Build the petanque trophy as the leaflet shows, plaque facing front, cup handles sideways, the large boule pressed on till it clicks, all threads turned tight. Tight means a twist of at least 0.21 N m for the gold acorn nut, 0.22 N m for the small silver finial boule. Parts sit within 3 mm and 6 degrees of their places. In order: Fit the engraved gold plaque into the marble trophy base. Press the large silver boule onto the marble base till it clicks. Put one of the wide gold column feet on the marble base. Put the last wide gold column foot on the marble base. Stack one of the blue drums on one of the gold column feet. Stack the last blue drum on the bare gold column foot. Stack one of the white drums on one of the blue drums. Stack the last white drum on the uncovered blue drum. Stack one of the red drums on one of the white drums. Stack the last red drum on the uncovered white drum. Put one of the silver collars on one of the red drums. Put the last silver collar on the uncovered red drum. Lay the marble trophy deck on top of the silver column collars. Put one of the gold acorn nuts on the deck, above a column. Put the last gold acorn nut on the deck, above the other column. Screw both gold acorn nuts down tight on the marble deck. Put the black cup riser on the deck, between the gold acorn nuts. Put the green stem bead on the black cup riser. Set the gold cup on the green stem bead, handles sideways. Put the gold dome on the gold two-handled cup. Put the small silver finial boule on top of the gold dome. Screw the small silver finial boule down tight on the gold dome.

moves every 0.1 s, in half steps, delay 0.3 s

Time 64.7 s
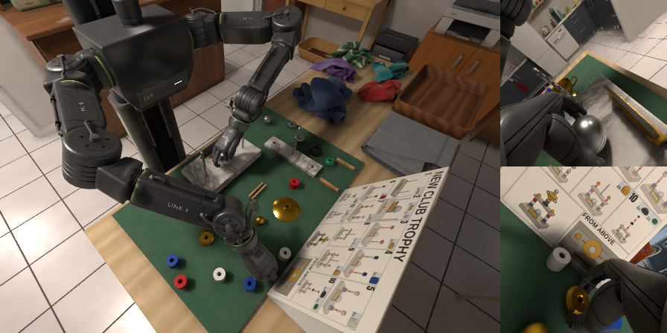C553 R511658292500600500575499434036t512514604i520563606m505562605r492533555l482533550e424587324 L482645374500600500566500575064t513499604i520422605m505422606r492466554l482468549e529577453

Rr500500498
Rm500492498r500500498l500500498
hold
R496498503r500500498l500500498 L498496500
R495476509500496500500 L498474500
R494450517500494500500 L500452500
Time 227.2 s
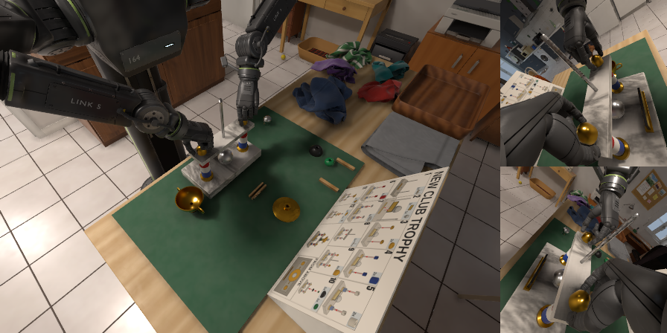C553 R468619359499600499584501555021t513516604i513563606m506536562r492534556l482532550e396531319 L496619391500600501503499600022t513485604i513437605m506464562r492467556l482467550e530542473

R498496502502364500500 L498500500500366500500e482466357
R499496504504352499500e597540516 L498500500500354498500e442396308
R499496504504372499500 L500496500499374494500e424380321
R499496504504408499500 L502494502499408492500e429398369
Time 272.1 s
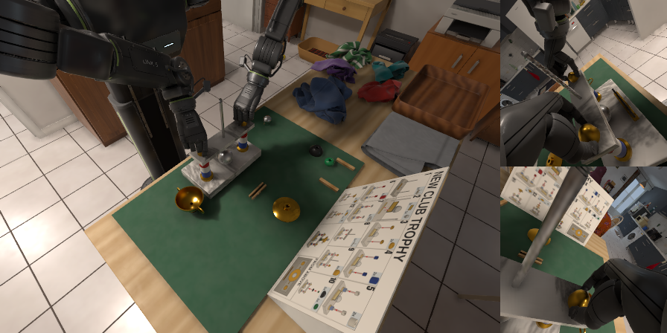C553 R468620358500600500544500410012t514523604i513556605m505538552r491536547l482535543e424532328 L496620390500600500556500583012t513479604i513445604m506463560r492466554l482467548e531545473

Lt497483495i502516495r500500498l500500498
hold
Lt493482494m500500498r500500498l500499498
L496498503500504500500
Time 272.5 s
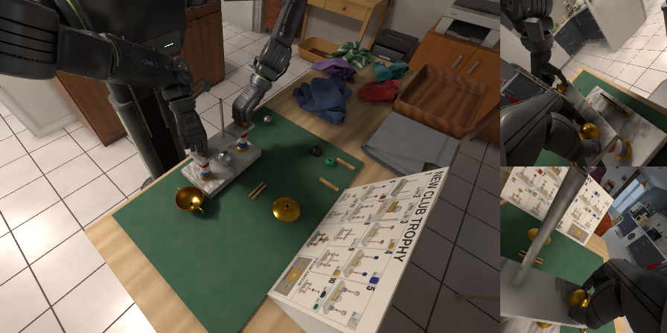C553 R468620358500600500544500410012t514522604i513556605m505538552r491536547l482535543e424532328 L496620390500600500578500562011t518478604i512445605m506463557r492466551l482467546e532550471

Rt505519494
L500498498m500499498r500499498l500499499
hold
L500498498500504500500
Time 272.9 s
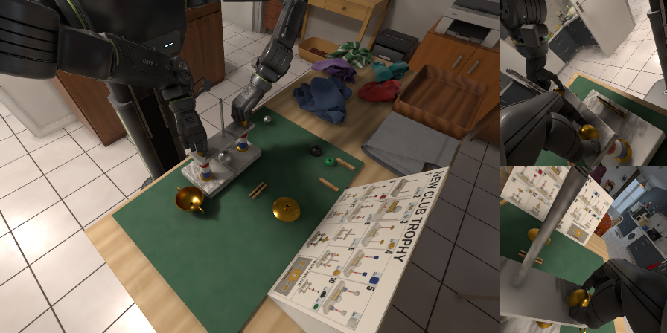C553 R468620359500600500544500410011t514523604i513556605m505538552r491536547l482535543e424532328 L496620391500600500582500557011t516478604i513445605m506463554r492466549l482466544e532552470

L500498498500530498500t494483494r500499499
L500498498500558498500e500514460
L500498498500558500500
L499498496500542500500
Lt491484495i503516494r499499500
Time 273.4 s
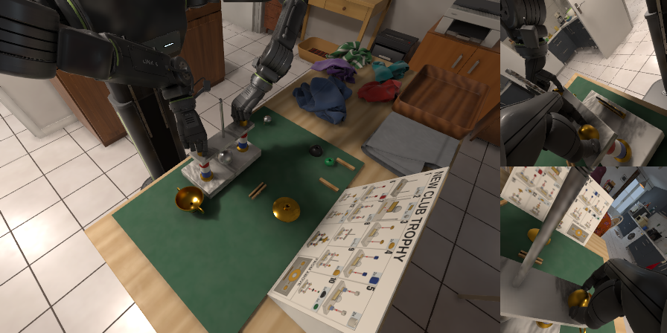C553 R468620359500600500544500410011t513523604i513556605m505538552r491536547l482535543e424532328 L496620391500600500584500554011t516478604i513445605m506462553r492465547l482465543e532552469

hold
Lt488484494i503516494
hold
Rt504515496i502485496 Lt493487496i502513496
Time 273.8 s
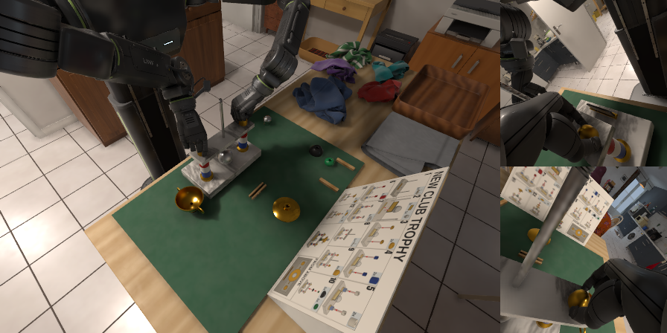C553 R468620359500600500544500410011t513523604i513556605m505538552r491536547l482535543e425532328 L496620391500600500595500531010t519477604i513445605m506462553r492464547l482465543e532554465

R500498502500496498500t502506499i501494499e500494502 L499498496500494500500t496495499i501505499
R500498502500488498500t500499500i500501500e499482506 L499498496500486500500t500501500i500499500
R500500500500466500500e489468506 L499498496500460498500i500499500
R498500500500440500500t501498500i500502500 L500498498500430498500t499502500i500498500
R498498500500418500500t501498500i500502500e437486471 L500498500500402498500t498502500i500498500
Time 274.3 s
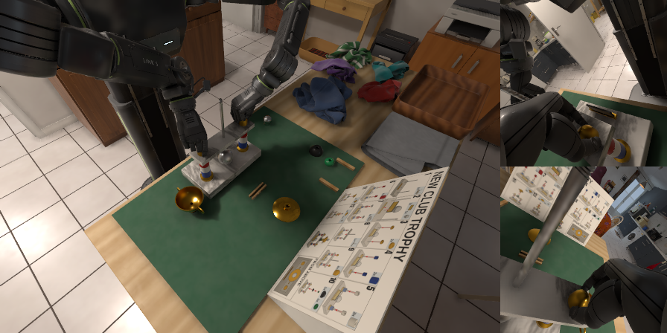C553 R468620359500600500545500411012t513523605i513557605m505538552r491536547l482535543e425532329 L496620391500600500595500531011t519477604i513445605m506462553r491464547l482465543e532554464

R496498501500404500500t500495500i500505500m500500501r500500501l500500501e405518445 L498498500498386500500t498506500i500495500m500500501r500500501l500500501
R496498501500400500500t500493500m500499504l500499503e385544433 L494498501498384500500t496506500i500494500m500501505r500502503l500500502e496466543
R496498501500398498500t499495500i500503500m500498506r500498505e376558435 L492496501496384503500t496504500i500493500r500501502l500501502e498506543
R495498497505412495500i500502500m500499506r500499503l501498504e377560447 L492496501496384503500t496502500i500494500m499500505r500501505l501502505e501542534
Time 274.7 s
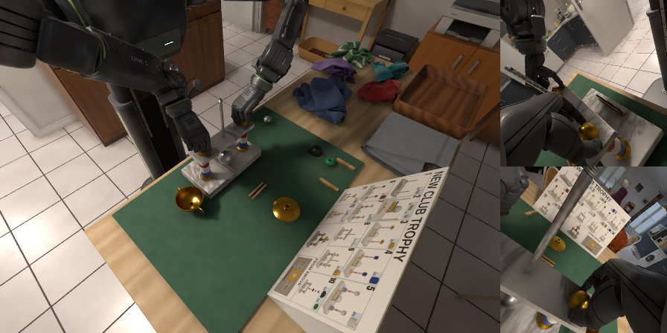C553 R469620359500600500570500429017t513520605i513560605m505538553r491536547l482535543e421528328 L497620391501600501577498564016t519480604i513441605m506462553r491464547l482465543e532551469

R495498495517432492500m500500505l500500503e385554460 L496496499496378503500i500494501m499500505l500501503e500560516
R493500491529454492500m500500504r500499503e397548472 L501496496495388507500t498501501l500500503
R495500491537466493500l500500501e415536482 L503496495492414517500m500500503r500500502l500500501
R497500490539474492500t500501500r500499503l500500501e430524488 L506496497492442527500t499500500i499500500l501501502
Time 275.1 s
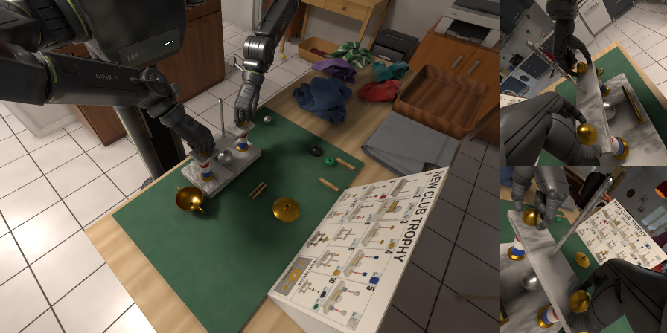C553 R468620359499600501596501472023t513514605i513564605m505536559r491534551l482533547e404535318 L496620391501600503526497596023t515485604i513435605m505463558r491466552l482467547e531550476

R497498494542476494500e457504496 L506498501491462536500i499503500l501500501
R498500498540476496500l500500501e488482504 L507500505491472536500i500504500r500500501l501500501
R501500496536480497500r500501501e509468507 L505500505491476534500l500500501
R505500493532484497500e504492501 L505500505492480531500
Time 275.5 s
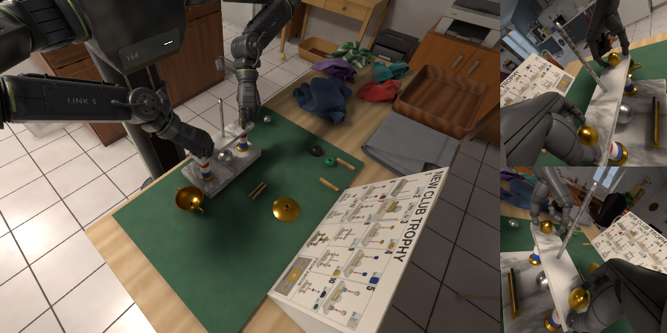C553 R468620358501598520600501492023t513514605i513564605m505536562r491533554l481534548e390540315 L496620390491600498481500598025t513486605i512432606m505463562r491466554l482467549e531557478

R507500493532484497500i500499500r500500501 L505500503490480532500
R505500493534482499500 L505500503489480534500
R501500496539478503500 L503500504485478535500
R497500496541476502500t499500500 L503500506485476536500
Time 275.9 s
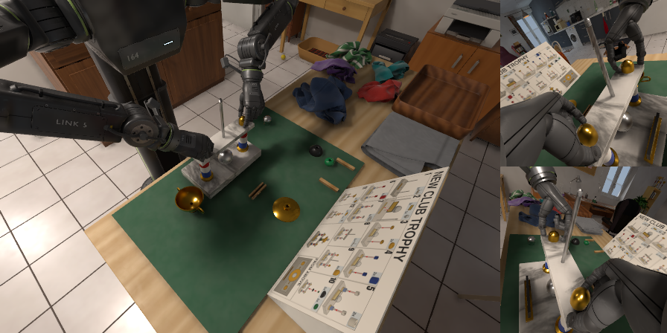C553 R467620358498592538600501503023t513515605i513564605m505536562r491534555l481534549e388538315 L496620391474596491469500595023t513486604i513435606m505463562r491466555l482467550e530559483

R498502498543474504500 L503502506483476537500
R500502498543474506500 L503502508481476537500
R500502498543474506500i500501501 L503504508481476535500
R502502500542474508500 L503504508479476535500
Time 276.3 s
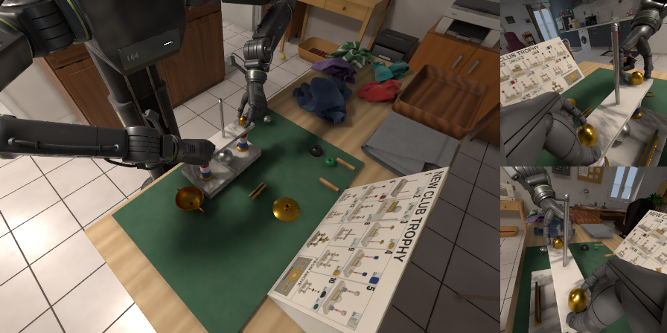C553 R468620357492583554599501514023t513515605i513564605m505536562r491534556l481534549e383552313 L496619391458589480458500591023t513486604i513435606m505463562r491466555l482467550e529562489

R500500502533480505500 L501504506478476533500
R500500502 L501504506477476534500
Ri500499499 L499502506482480527500
hold
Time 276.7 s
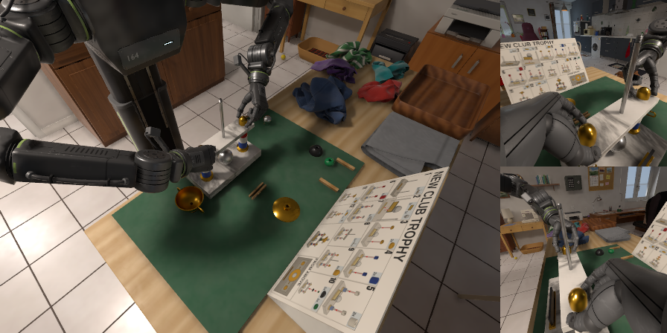C553 R468620357480569570596500527023t512515605i513565606m505536562r491534556l481534549e385563314 L497620391446576465446500584023t513486604i513435606m505463562r491466555l482467550e526566495

hold
hold
hold
L498500500
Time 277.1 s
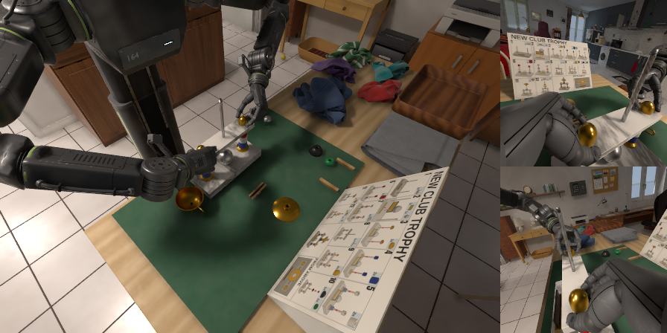C553 R468620357477564573595499531023t512515605i513564605m505536562r491534556l481534549e388567314 L497620391440565453438500579023t513486604i513435606m505463562r491466555l482467550e523571500

Rt500501500i500499500l501499501 Li500502500
Rt500505500i500495500 Lt500496500i500506500
Re500512502
Rt500505500i500496500 Lt500496500i500506500
Rt500505500i500496500 Lt500496500i500506500
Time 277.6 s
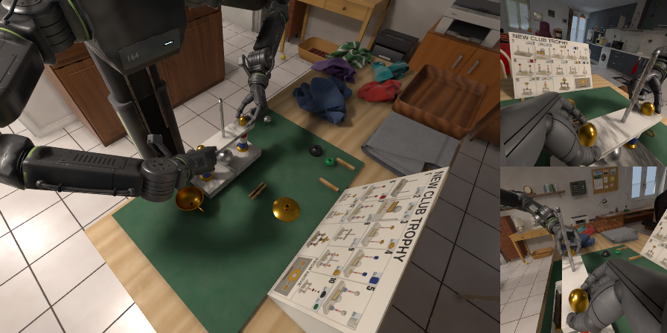C553 R468620357477564573595499531022t512515605i513563605m505536562r491533556l482533550e388567314 L497620391440564453438500578023t513485604i513437606m505463562r491466555l482467550e523571501

Rt500505500i500495500 Lt500496500i500504500
Rt500505500i500501500 L498498502t500496500i500501499
R496498503t501511497i501489497r500500499 Lt500499500
Rt503526490i504473490m500500498r500500498l500500498 Lt501489497i502516496m500500499l500500499
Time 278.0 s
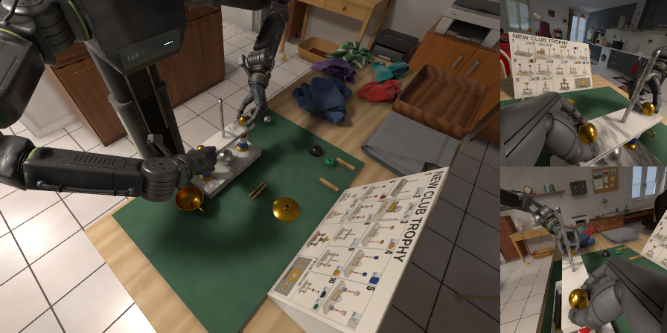C553 R468620357477564573595499531014t512521605i513559605m505536562r491533556l482533550e387568314 L497620391440565453438500578015t513480604i513442606m505463562r491466555l482467550e523571501

Rt505538480i507461479m500500497r500500497 Lt502474490i505531487m500500497r500500498l501500498
Rt506538479i507461477l501500498 Lt504462480i508541476
Rt506538478i507460476m500500497r500500497l501501498 Lt504461479i508540475m500500497r500500498l501500498
R498498502500500500500 Lm500500497r500500498l501500498
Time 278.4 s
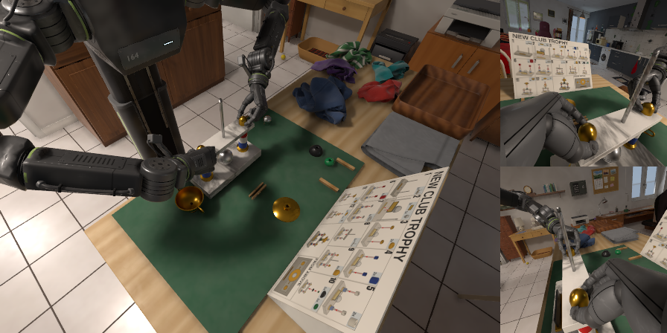C553 R468620357477564573595499531010t512524604i514558605m505536561r492533555l482533549e387568314 L497620391440565453438500578012t513478604i513443606m505463562r491466555l482467550e523571501

Rt507537479m500500497r500500498l500500498 Lr500500498
Rr500500498l500500498 Lt505463480m500500497r500500498l500500498
Li509541475r500500498l500500498
R500498502m500500498r500500498l500500498e502510502
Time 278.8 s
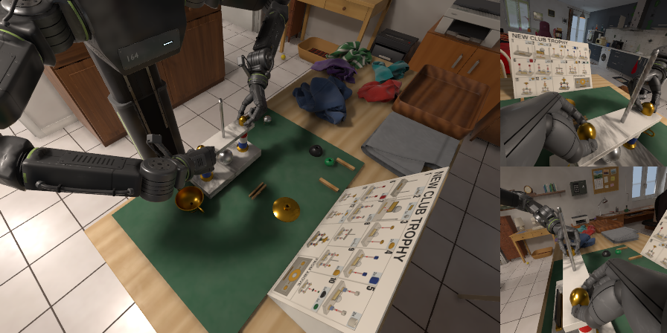C553 R468620357477564573595499531009t511526604i513558605m505536558r492533552l482534547e387568314 L496620391440565453438500578009t513476604i513444605m505463558r491466552l483467547e523571501

Lm500500498r500500498l500499498
hold
Rm500501498r500501499l500501499
Lm500499499r500499498l500499499
hold
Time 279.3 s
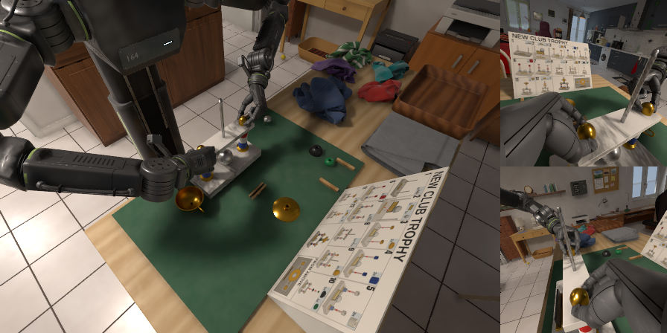C553 R468620357476564573595500531009t511526604i513558605m505537555r492533549l482533544e387569314 L496620391440565453438500578010t513476604i513444605m505463555r492466550l482467545e523571501

hold
Rr500501499l500501499 L500500502
hold
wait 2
Rt508536479r499501499 L501498504t503471487i506532484r500499500
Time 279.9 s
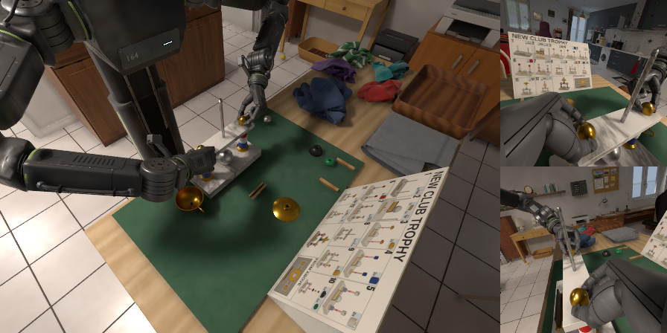C553 R468620357476564573595499531009t511526604i513558605m505537553r492535548l482535543e387569315 L496620391440564453438500578010t513476604i512445605m505462553r492465547l482466543e523571501

Lt501489497i502512497
Lt500501500i500499500r500501500
Lt500501500i500498500r500501500
Lt500501500i500498500
Lt500501500i500499500
Lt499506500i499496500m500500501r500500501l500500501
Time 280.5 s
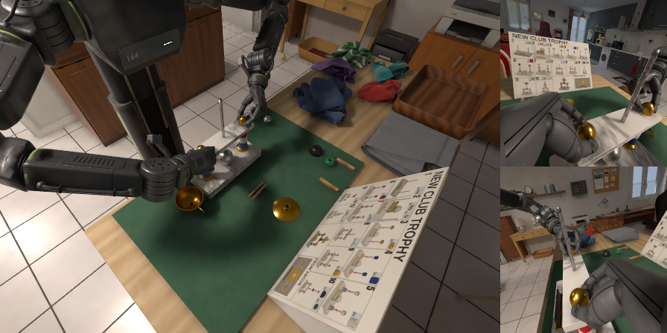C553 R468620357476564573595499531009t512526604i513558605m505537553r491536547l481535542e387569315 L497620391440564452438500578013t514478604i513443605m505462553r492465548l482466543e523572501

Lt499508500i500493500m500501504l501502502
Lt499505500i500495500m500502506r500501505l500501504
Li500499500m500501506r500501504
Lm500500505l500500502
Lr500500502l500500501
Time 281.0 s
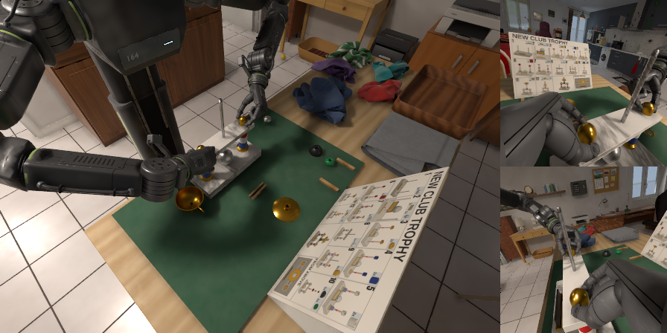C553 R468620358476564573595499531009t512526604i513558605m505537553r491536547l481535542e387569315 L497620391440565453438500578020t513483604i512438606m505462554r492465548l482466544e523571501

Lt500499500m500500502l500500501
Lr500500502l500500501
L501498504r500500502l501500501
Ll501500501
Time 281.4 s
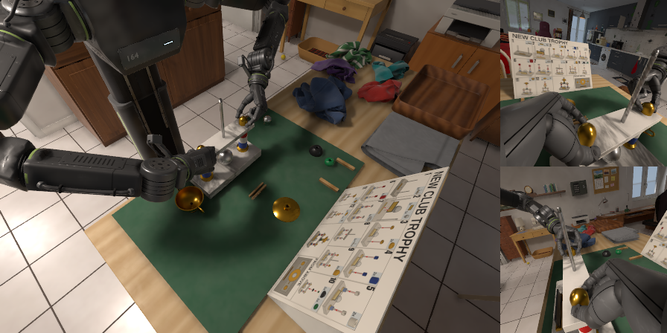C553 R468620358476564573595499531009t512526604i513558605m505537553r491536547l481535542e387569315 L497620391440565453438500578022t513485604i512437606m505463561r492466553l482467547e523571501

Ll500500501
Ll500500501
Ll500500501
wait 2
L500498502t500496500i500506500
L503500504
Lt500496500i500506500
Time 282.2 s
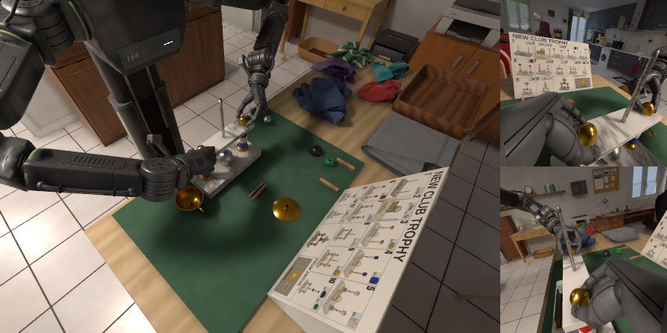C553 R468620358476564573595499531009t512526604i513558605m505537553r491536547l481535542e387569315 L497620391440565453438500578022t513484604i512437606m505464562r492466555l482467550e523571501

Lt500496500i500504500
Lt500496500i500501499
L498498502t500496500
Lt500493498i501512497
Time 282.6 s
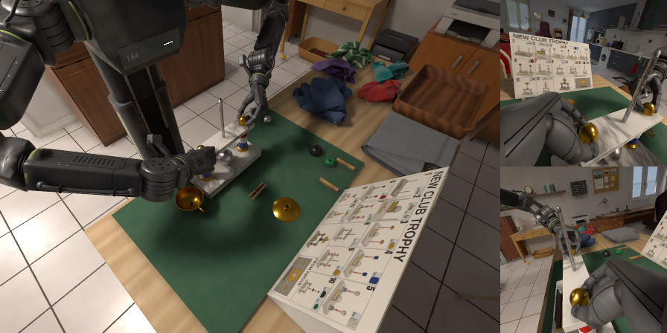C553 R468620358476564573595499531009t512526604i513558605m505537553r491536547l481535542e387569315 L497620391440564453438500578015t513481604i512441606m505464562r492466555l482467550e523571501

Lt502477492i504528490m500500498r500500498l500500498
Rt509537479 Lt505464483i508539480m500500497
Lt504469487i504533484r500500497l501500498
Lt504468486i502533483m500500497l501499498
Lt506467484i505535482r500500498
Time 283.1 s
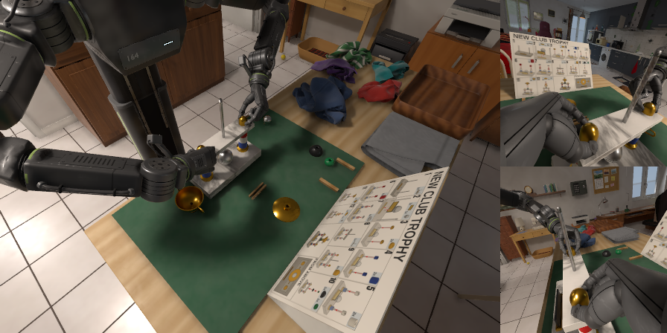C553 R468620357476564573595499531009t512525604i513558605m505537553r491536547l481535542e387569315 L498620391440565453438500578011t513477604i517444605m505464561r492466554l482467549e523571501

Lt506474489i504529487m500500497r500500498l500500498
Lt505482494i503521492r500500498l500500498
Lt505479492i503525490m500500497r500500498
Lt505474490i503529487r500500498l500500498
Lt504482494i500522492m500500498r500500498
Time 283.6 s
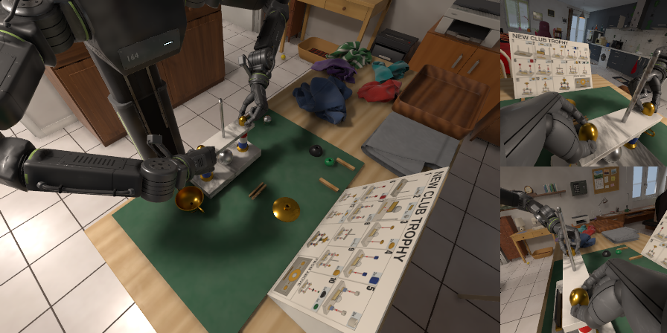C553 R468620357476564573595499531010t512525604i513558605m505537553r491536547l481535542e387569315 L497620391440565453438500578010t511477604i514444605m505464557r492466551l482466546e523571501

Lt504478492i500525489m500499498r500499498l500499498
Lt505478492i501525490l500499499
Lt506476491i504527489
Lt507472488i505530486r499499500
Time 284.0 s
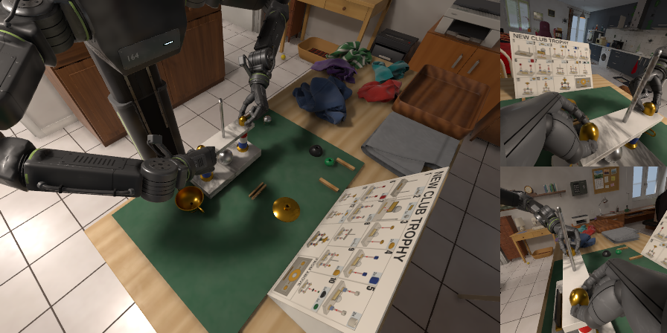C553 R468620357476564573595499531010t512525604i513558605m505537553r491536547l481535542e387569315 L497620391440565453438500578011t512477604i516444606m505464554r492467549l482466544e523571501

Lt506470487i503532484
Lt507467484i507535482
Lt509464481i509538479r500499499
Lt509462479i508539476
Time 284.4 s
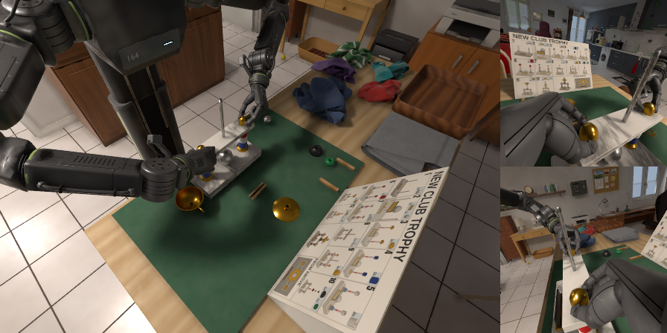C553 R468620357476564573595499531010t512525604i513558605m505537553r491536547l481535542e387569315 L497620391440564453438500578011t512477604i513444605m505463553r492465547l482465543e523571501

R500498502500502500500 L499498504500502500500
R498498500500512500500 L498500502500512500500t509463480r500499500
R496498501500524500500 L498500500500524500500
R496498501500532500500 L498498498498532502500
R496498501500534500500 L495498493498534502500
R496498501500534500500 L505496495498530498500e536352386
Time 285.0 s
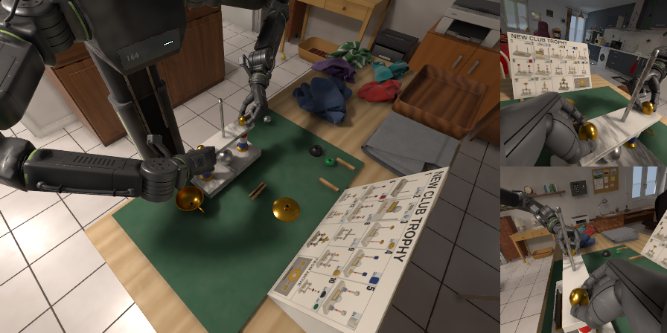C553 R468620357477564573595499530010t512525604i513558605m505537553r491536547l481535542e387569315 L497620391439565454440500580010t512476603i513443605m505463553r492464547l482465543e523570501

R494498501500534500500 L512496498499530496500t509467482i510541476e521384404
R494498501500536500500 L512496498501532494500e509424424
R494498501500538500500 L508496499504538497500t507464480i509539477e505454437
R496498501500540500500 L506496499504542499500e504466443
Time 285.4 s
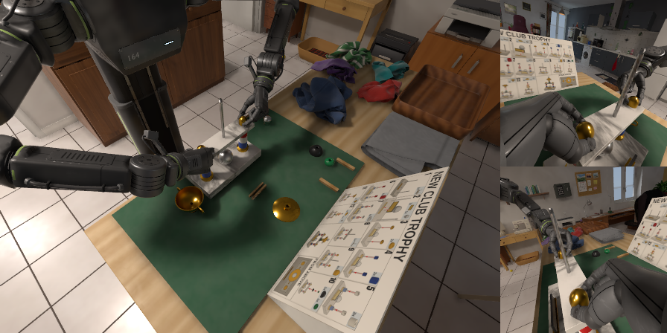C553 R468620358489564576599500515010t512524604i513557605m505537553r491536547l481535542e380568315 L496620391430562464455500589009t513474603i512443605m505463553r492464547l482465543e529554489

R496498501500542500500t511536480i508460477 L504496499504544499500i508538478
R496498501500538498500 L504494499504540499500e501476447
R496498503500528498500 L502494502504528499500
L503494504
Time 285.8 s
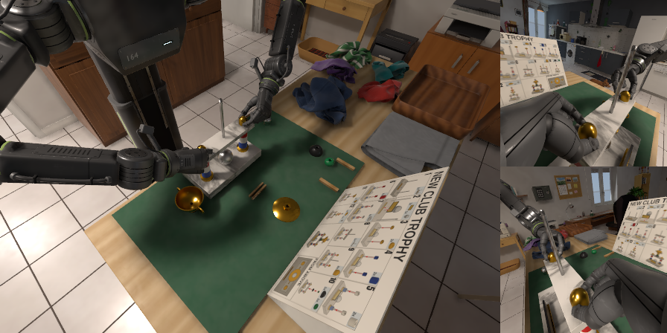C553 R468620358503564577600500496009t511526604i514558605m505537553r491536547l481535542e375566315 L497620391427564477471502596010t516476604i513445604m505463553r492464547l482465543e531545479

R499496508500506500500t508537479i508463479 Lt502462479i508537479
hold
hold
R499496508500514500500 L503496504500516500500
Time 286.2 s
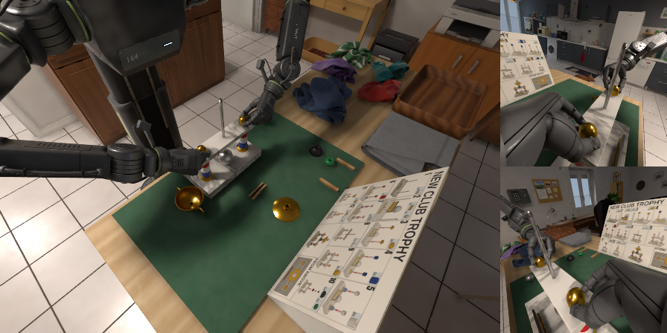C553 R467620357516564575598499479009t513525604i513556604m505537553r491536547l481535542e371564315 L497620390424565490487500599010t518477604i513445604m505463553r492464547l482465543e531543473

R497496510500526500500 L502494502500528500500e501500464
R498496512500536500500 L502494500500538502500
R498496512502540500500e549404491 L502496500500544502500t500462479e501512451
R497496510502542500500e552414495 L502496500500544502500e501518449
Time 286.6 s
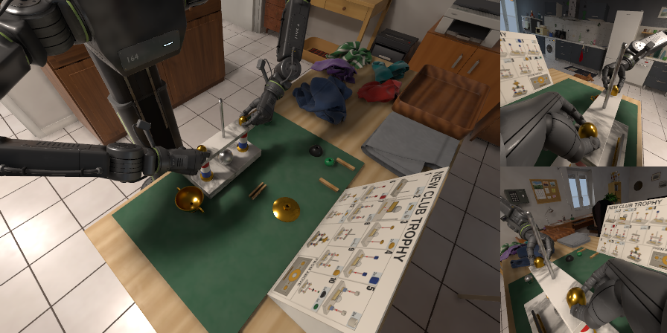C553 R467620357517564575597500478008t513526604i513556604m505537553r491536547l481535542e370563315 L497620390424565492489500599010t517477604i513445604m505463553r492464547l482465543e531543472

R497496508500542500500t507537479e538444497 L502496500500544500500e499522452
R499498506496532503500e524468499 L502496500500532500500
L502496502
Li509539477
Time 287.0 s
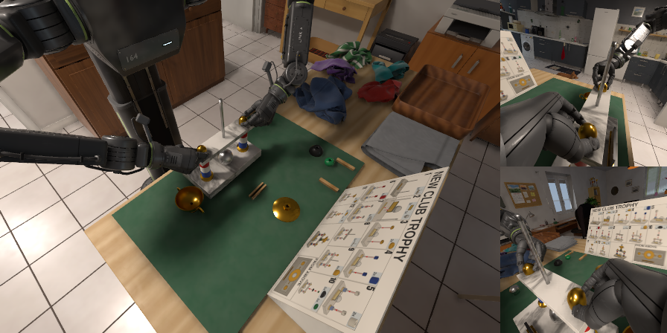C553 R467620357532563571591500459008t511526603i512557604m505537553r491536547l481535542e375552314 L497620390424564507510500600010t516477604i513445604m505463553r492464547l482465543e531544466

R503500506
hold
hold
R501498504500500500500 L501500504
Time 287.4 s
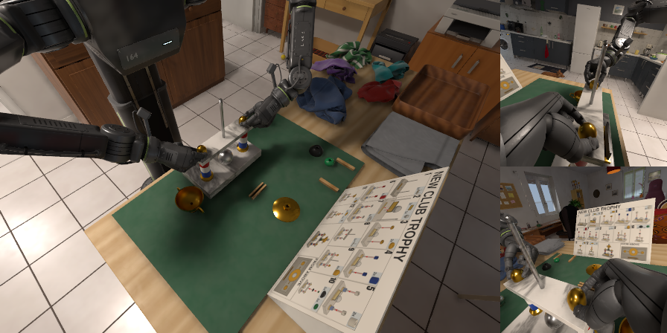C553 R467620357540564565585501447007t509527603i512557605m505537553r491536547l481535542e377547314 L497620391426565517523500597010t515476604i512444605m505463553r492464547l482465543e531546462

hold
L501500504500500500500
Lt501464480i508539477
R501498504t510534481i508461478
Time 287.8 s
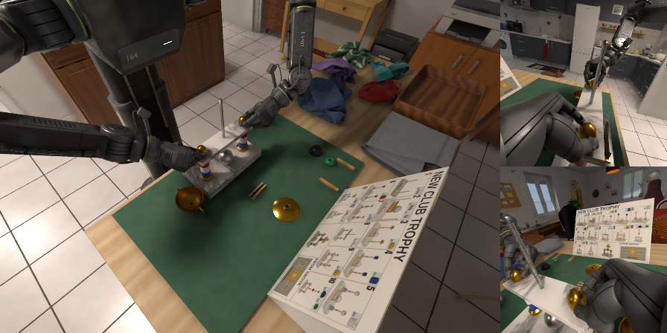C553 R467620357540564565585501447006t509528602i512557605m505537553r491536547l481535542e377547314 L497620390426565518523500597010t515476604i512444605m505463553r492464547l482465543e531546461

hold
hold
hold
Rt510531483i508462479 Lt501464481i507538479
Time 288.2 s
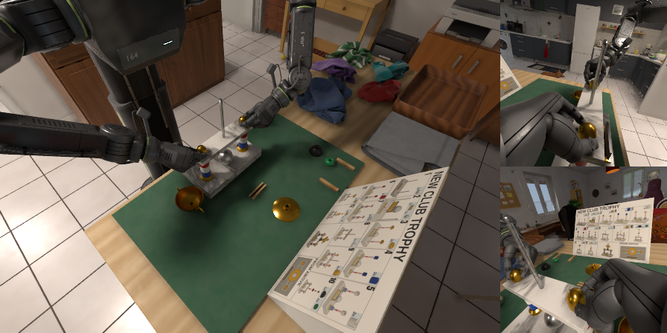C553 R466620357540564565585501447005t509529602i513557605m505537553r491536547l481535542e377548314 L497620390426565517523500597010t515476604i513444605m505463553r492464547l482465543e531546461

Rt505516494i503480493 Lt500482493i504520493
Rt500499500i500501500 Lt500501500i499500500
Li499499500
Rt500499500i500502500 Lt500501500i499499500
Rt501499500i500502500 Lt500501500i500499500
Rt501498500i500503500 Lt500503500i500498500
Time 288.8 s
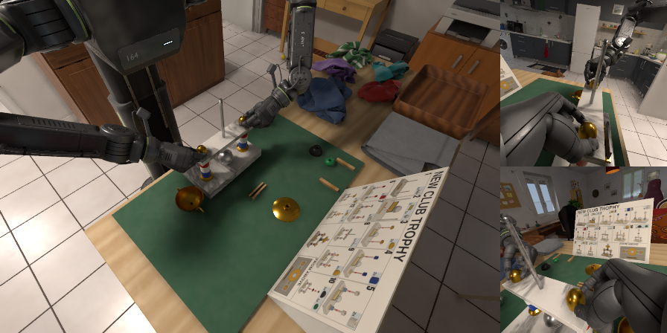C553 R467620357541564565585501447007t508528603i513557605m505537553r491536547l481535542e376548314 L497620390426565517523500597011t515477604i514443605m505463553r492464547l482465543e531546461

Rt503486501i500509500m500499504r500498502l500499501 Lt499510500i500491500m500501504r500500502l500502502
Rt505484501i500507500m500500505r500498505l501498504 Lt499509500i500490500m500500505r500502505l500502505
Rt505486501i500504500m500500505r500499504l501497504 Lt498506500i500495500m500500505r500501503
Rt502496501i500499500m500500505r500500506l501499505 Li500501500m500500505r500501504l501500502
